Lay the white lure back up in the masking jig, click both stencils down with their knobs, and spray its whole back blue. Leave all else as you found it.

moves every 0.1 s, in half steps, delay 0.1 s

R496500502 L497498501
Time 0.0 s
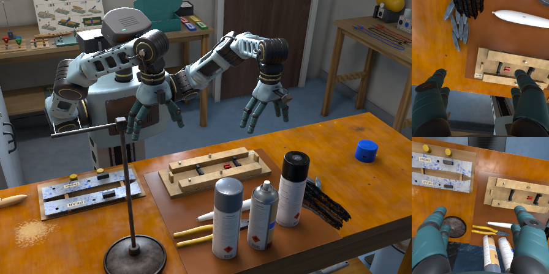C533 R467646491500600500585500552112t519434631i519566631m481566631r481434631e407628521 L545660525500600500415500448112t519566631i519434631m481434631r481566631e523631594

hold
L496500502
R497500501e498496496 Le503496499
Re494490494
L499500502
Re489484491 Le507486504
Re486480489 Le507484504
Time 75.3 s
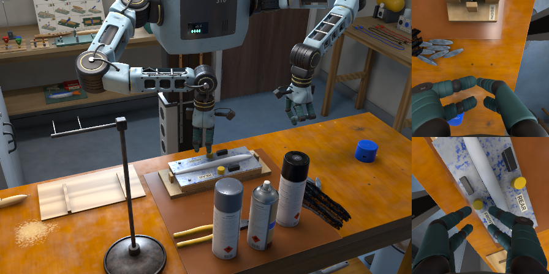C533 R499680522501600499488499401027t519478631i519522631m481521631r481478631e423622522 L571672544500600500462500593000t501500632i519487606m481487605r481513606e615585600

R421458429487518483500m500501500 L402504434e438502398
R411464419484520481500 L391504428
R409466415483520478500 L388506426
R420466415483522478500 L388506426
R438466416481524477500 L389506424
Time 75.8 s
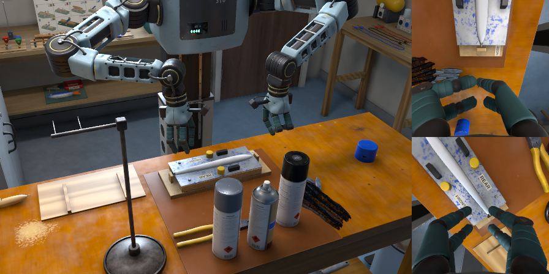C533 R483672506514598488475492404028t519478631i519522631m481522631r481478631e403613529 L551673530501600501462500593000t501500632i519487606m481487605r481513606e602586580

R459466417479526476500 L389506424
R478466417479528473500 L389506424
R489468421479528473500 L391506425
R495470430479524476500 L393506426
R500476446484520481500 L404514435
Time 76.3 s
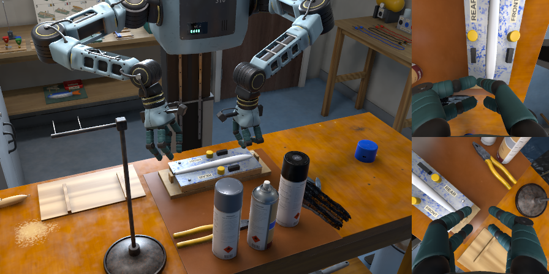C533 R476665488528591470454485412028t519478631i519522631m481522631r481478631e392606537 L527675513501600501462499593000t501500632i519487606m481487605r481513606e581592564

R502484466488512488500 L420526447
R502490485492506493500 L446538465
L472548481
L491546492
L500540500
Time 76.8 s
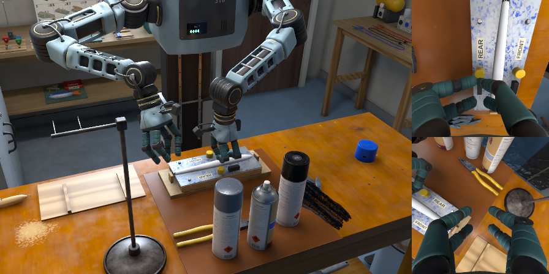C533 R475662481532587462447483417028t519478631i519522631m481522631r481478631e391606538 L513682504500600501462499593000t501500632i519487606m481487605r481513606e561600559

L503530502
L503522502
L502522501
L503522499t500502501
hold
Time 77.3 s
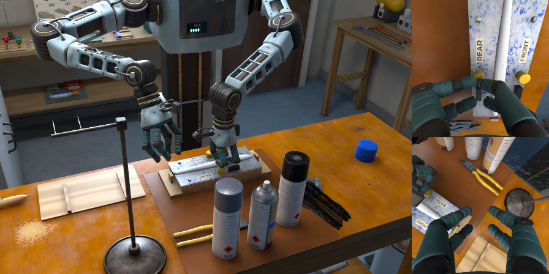C533 R475661483532587461447482417028t519478631i519522631m481522631r481478631e391606538 L513685505500600500462500593000t501497631i519487606m481487605r481513606e559603559

L505522496t500504502
Lt500505502
hold
Lt500506502
Lt500506503
hold
Lt500506503
R503502495 Lt500507503
R505504491
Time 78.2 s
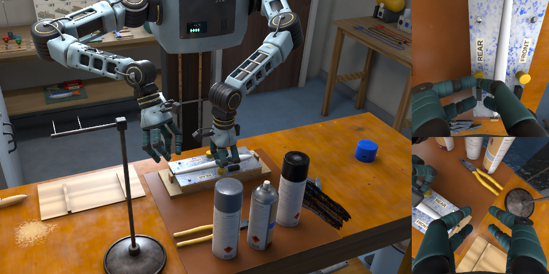C533 R475662482532587461447482417028t519478631i519522631m481522631r481478631e391606538 L513685504500600499462500593000t501497632i519487606m481487605r481513606e559604559

Lt501508503
hold
R503502495 Lt501508503
Lt501508503
Lt501509503
hold
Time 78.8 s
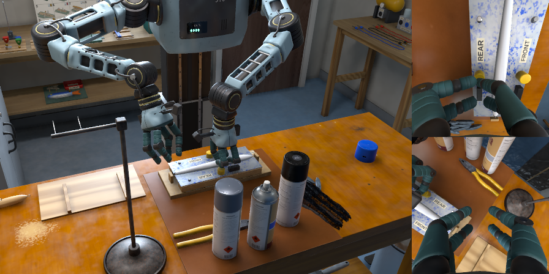C533 R476662482532587462447482417028t519478631i519522631m481522631r481478631e392606537 L513685504500600499462500593000t501499632i519487606m481487605r481513606e559604559

R504500493501502498500t500490500i500510500m500510500r500490500 L503520499
R511498486498506496500t500478500i500522500m500522500r500478500 L503512499t500507503
R523496474492510490500t500479500i500522500m500522500r500478500 L501498503
R537492457487518483500e520510482 L499480509
R548488447483522478500 L492466525t500507503e515468498
R549484450481524477500t500498500 L482460554t500503501e525454501
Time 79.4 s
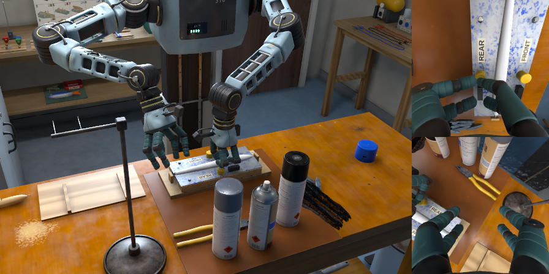C533 R479662477534584457442483421069t519457631i519542631m481542631r481458632e393608536 L513685504500600500462500593000t501503633i519487606m481487605r481513606e560603559

R541486462484520481500 L471470583t500496499
R528492477489514487500 L464490600t500494498
R516496489 L464508595
L474524571t500497499
L483532544
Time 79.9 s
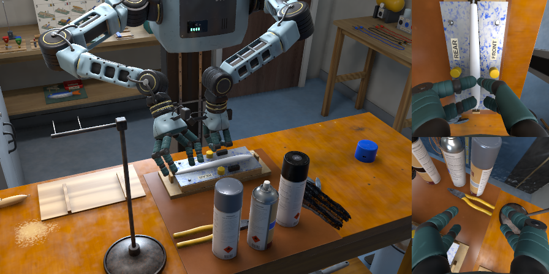C533 R487659468537575445430483430073t519455631i519545631m481545631r481455631e398610532 L507680519500600499462501593000t501501633i519487606m481487605r481513606e565595559

R502500501498500499500 L494534522
L498530511
L501524505
L502522504
L504522500t500503501
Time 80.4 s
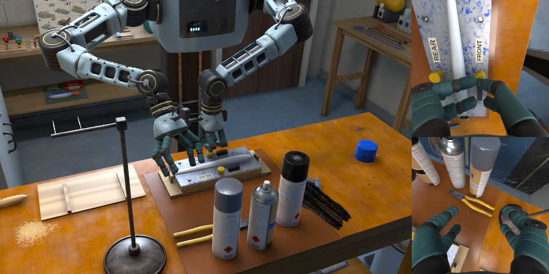C533 R487659468537574444430483431073t519455631i519545631m481545631r481455631e398610532 L505685524500600500462500593000t501497631i519487606m481487605r481513606e565597559

Lt500505502
L505520496
Lt500507503
Lt500508503
Lt500509504
Lt500510504
hold
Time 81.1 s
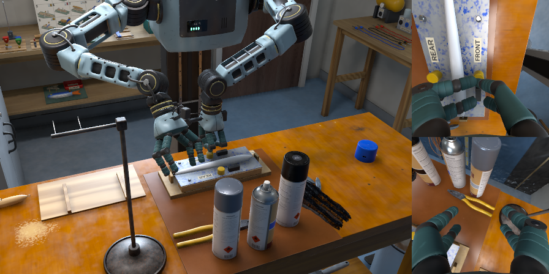C533 R487659468537574444430483431073t519455631i519545631m481545631r481455631e398610532 L504685525500600500462500593000t501496631i519487606m481487605r481513606e564597559

Lt500511504
Lt500512504
R500500500
hold
Lt500513505
hold
Lt500514505
hold
Lt500513505
R502500501 L503514499
L503502499
L505482503t500514505
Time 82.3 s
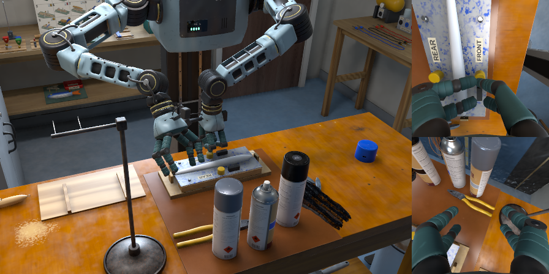C533 R487659468537574444430483431073t519455631i519545631m481545631r481455631e398610532 L505685524500600499462500593000t501498632i519487606m481487605r481513606e565597559

L509460505502498501500t500513504
R506496506498502499500 L523440512501492505500t500510503
R515496509498504496500 L543432518504486512500t500495498
R537498513492510490500 L567436524507478520500t500491497
R562500514488516486500 L589442527508472526500t500490497
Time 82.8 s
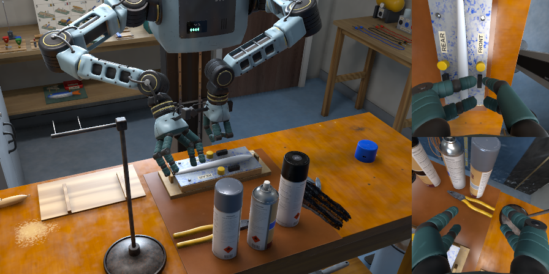C533 R488659468538573443429484432073t519455631i519545631m481545631r481455631e398611532 L509676525496600501458497591005t501509635i519487606m481487605r481513606e571592560

R587502515483522478500 L599448529509468531500t500493498
R602502517479526473500 L605450530509466531500
R607502520477528472500 L604450532509466531500t500498499
R610500522475528471500 L605448535511466532500
R608502518475528471500e609590505 L603448534511466532500e595502610
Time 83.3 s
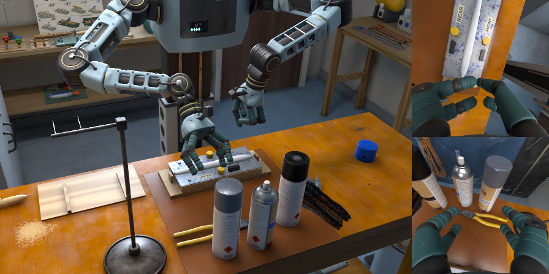C533 R507660470537559428416488447073t519455631i519545631m481545631r481455631e410622529 L529664531474596503440481578000t501499632i519487606m481487605r481513606e597589575

R603506510477528472500e615596522 L603450534511466532500e583504615
R589512495480524474500e610592538 L600452532509468531500e566506612
R575518480484520481500e602578544 L592456529509470528500
R554520472488514486500e581556539 L573466523507476523500
R534520474492510490500e560536529 L548476517505484515500
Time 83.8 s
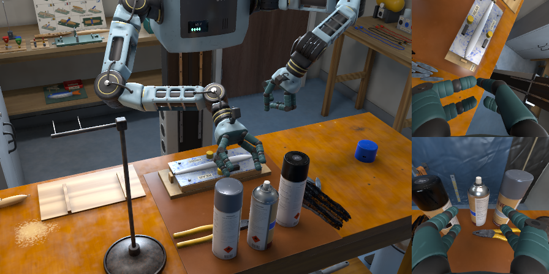C533 R527661469532541415407498464073t519455631i519545631m481545631r481455631e432640533 L550654537452588500430462561000t501499632i519487606m481487605r481513606e615590599

R516514484e534520518 L524486510
R503508490
hold
R497500501498500499500 L497500501500500500500
hold
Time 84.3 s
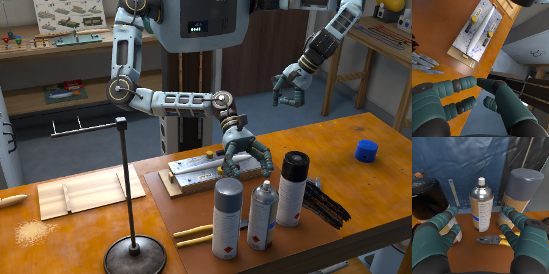C533 R530663466531538413406500467073t519455631i519545631m481545631r481455631e440645536 L555652539448585499429457556000t501499632i519487606m481487605r481513606e618590606

hold
hold
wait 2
R495498501
L496500500
hold
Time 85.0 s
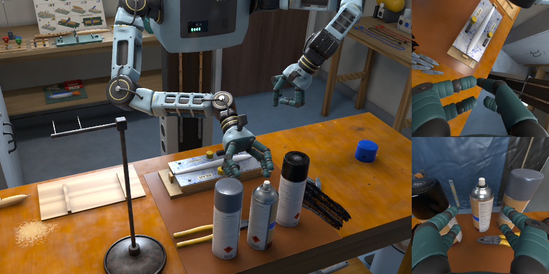C533 R530663466531538413406500467073t519455631i519545631m481545631r481455631e440645537 L555652539448585499429457556000t501499632i519487606m481487605r481513606e618590606

R496498502
hold
hold
R497500501
R501502491500502500500
R505508480e522504506
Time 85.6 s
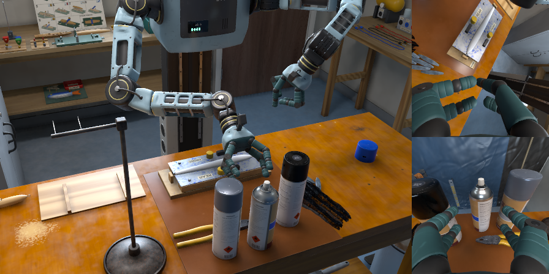C533 R530663466531538413406500467073t519455631i519545631m481545631r481455631e439645537 L554652538448585499429457556000t501499632i519487606m481487605r481513606e617591606

R514514462500504500500e541510513
R517522447500504500500e557514518
R520528440500504500500e566512518
R519528437e565502513
R517528440500502500500e563494507
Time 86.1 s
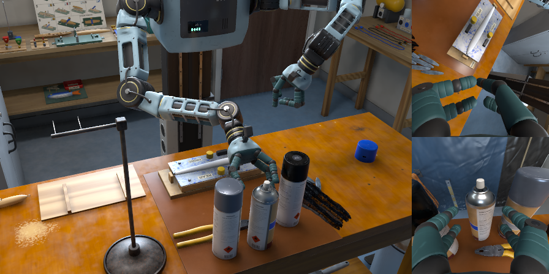C533 R533667456528538412405500470073t519455631i519545631m481545631r481455631e448647539 L554652538448585499429457556000t501499632i519487606m481487605r481513606e617591606

R516524446e559488503 L496498502
R511520458
R509512470
R503508483
hold
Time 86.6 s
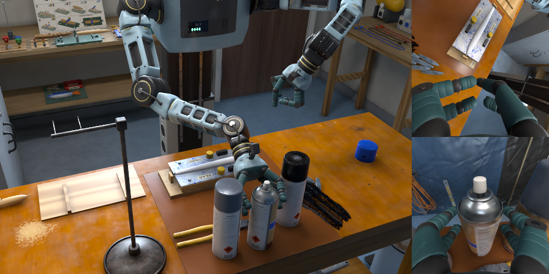C533 R536672446528538412405500470073t519455631i519545631m481545631r481455631e458645539 L554652538448585499429457556000t501499632i519487606m481487605r481513606e617590606

hold
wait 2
Rt500505500i500495500m500495500r500504500
hold
Rt500505500i500495500m500495500r500504500
Rt500505500i500495500m500495500r500504500
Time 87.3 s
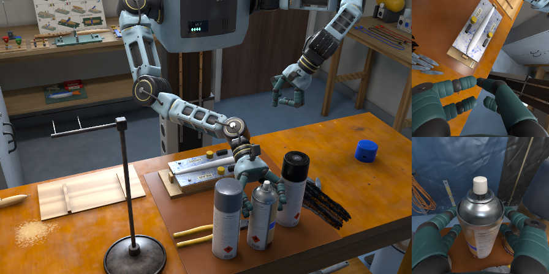C533 R537672445528538412405500470067t519458631i519542631m481542631r481457631e459644539 L554652538448585499429457556000t501499632i519487606m481487605r481513606e617590606

Rt500505500i500495500m500495500r500504500
Rt500505500i500495500m500499500r500505500
Rt500499500i500499500r500500499
Rt500513498i500480497m500480497r500520497
Rt500526493i500461488m500459488r500539489
Rt500536488i500449477m500447477r500552478
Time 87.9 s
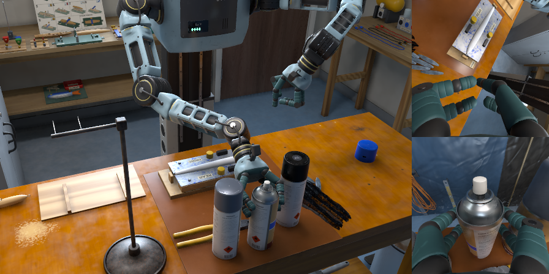C533 R537672445528538412405500470057t519463631i519536631m481538631r481462631e459644539 L554652538448585499429457556000t501499632i519487606m481487605r481513606e617590606

R497492505
R495486509
R492472521 L497498501502498501500
R486454538497500501500t500533489 L497498501502496504500
R477446566495498504500 L496496502503488511500
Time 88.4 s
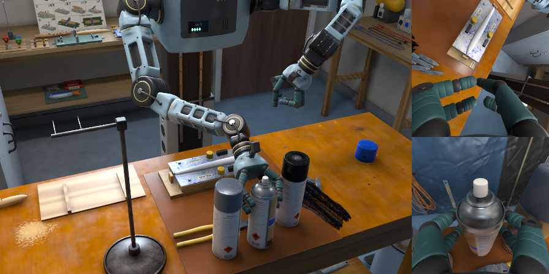C533 R536670447528538412405500470054t519465630i519535631m481538631r481463631e458645540 L554652538448585499429457556000t501499632i519487606m481487605r481513606e617590606

R469446591494498510500e445530525 L495496501503480518500
R465452605492496516500e444528527 L493496500506474525500
R466460603488496523500e450522526 L493496500509468528500
R471470592484494530500e458516519 L494496499509466531500
R473476580483494536500e467510513 L492496498508464533500
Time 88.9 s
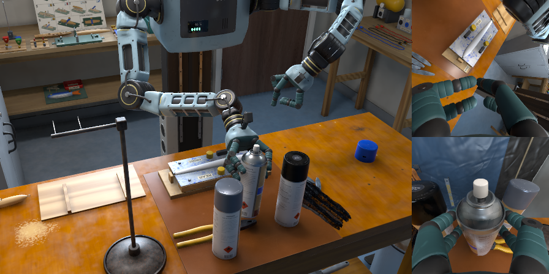C533 R530660465526536410406488468053t519466630i519535631m481538631r481463631e447651545 L553651538436576493429444542000t501499632i519487606m481487605r481513606e619593610

R475480573481492540500 L492494498508464533500
R477480570479492543500 L492494498510464534500
R477480570479492543500 L491494499510464534500
R477480570479492543500 L491496499510464534500
R477488570481492544500e477500500 L491496499508464533500
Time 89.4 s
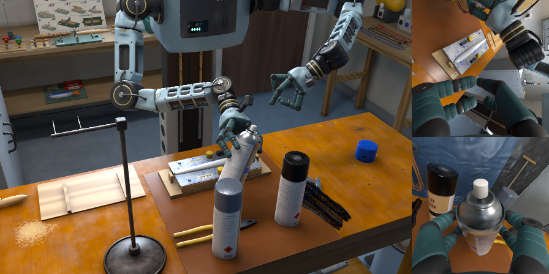C533 R525656481521530407416456467053t519466630i519535631m481538631r481463631e440653548 L552650537422560479437425519000t501499632i519487606m481487605r481513606e620597617

R477496570479490546500 L489494498508464533500
R475504569478490545500 L489494498508464533500
R475510569479492543500 L489494498508464533500
R477514570479492543500 L488496497509466531500
R476516572479492543500 L484498495509468528500
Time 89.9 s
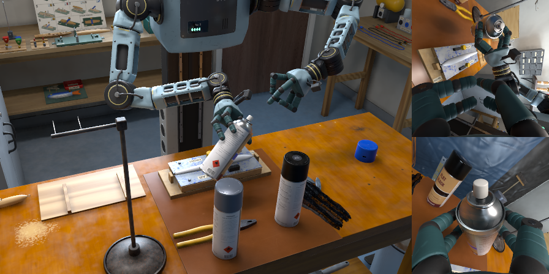C533 R521656495519523404438428470053t519466630i519535631m481537631r481463631e434653549 L550648535418542461455411499000t501499632i519487606m481487605r481513606e620600624

R476518572479492546500e479500508 L474504489506474525500
R476518572479492546500e481500508 L463510480504482516500
R478518564480492542500e484500507 L453516474503488511500
R479516555484492535500e486502508 L446518470
R485510540487494525500 L447516471502496504500
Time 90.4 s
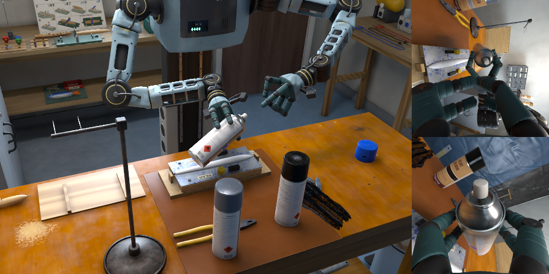C533 R516660509519515403465408479053t519466630i519535631m481537631r481463631e430654551 L543650531419532450470405489000t501499632i519487606m481487605r481513606e620604624

R490504524 L458514477501496503500
R495500513 L473508486
R497498505498500503500 L487504495
R498498503
L496500502
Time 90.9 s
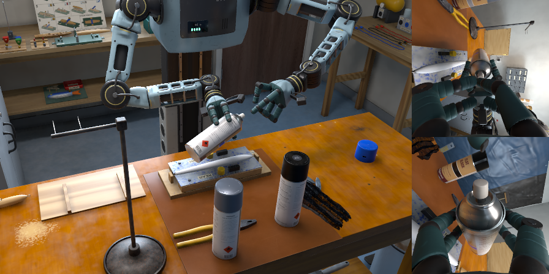C533 R515661513520512403474405483053t519466630i519535631m481537631r481463631e429654552 L537652527420531449471405488000t501499632i519487606m481487605r481513606e618608617

hold
hold
R497500501499504502500 L493500500
R498500499501508503500 L489502496
R500500500502512504500 L480506490498502499500
R501498498502512504500 L475508487
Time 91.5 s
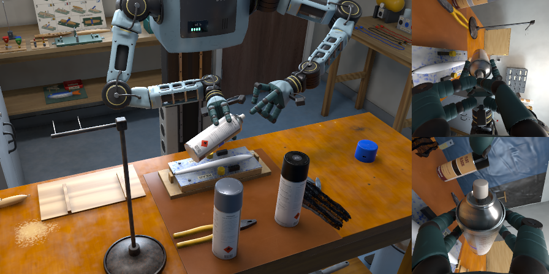C533 R515661513517513402475405483053t519466630i519535631m481537631r481463631e430654553 L536653527420531449471405488000t501499632i519487606m481487605r481513606e618608616

R500498500501510503500 L470510484
L470508484
R496498502 L472508485
R496496502 L470508487
R492496502 L466508487t500502501
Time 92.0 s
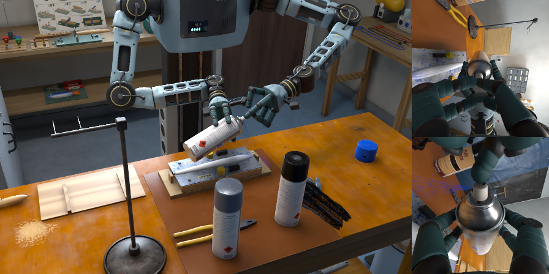C533 R514662512511514402475404484053t519465630i519535631m481537631r481463631e433655554 L531655524419531449471405489000t501497631i519487606m481487605r481513606e617610611

R487494502 L462506486t500504502
R479492499 L456506483
R473490495 L450506482t500506503
R468490495 L445506479t500508503
R466490494e464484490 L442506480
